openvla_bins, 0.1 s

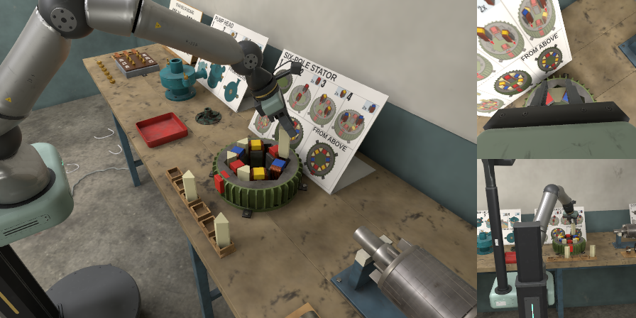R 137 -82 856, 54 66 53, 2 62 -79, 35. Camera 656, -3 -79 -62

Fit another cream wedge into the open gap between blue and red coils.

128 134 132 128 128 128 58
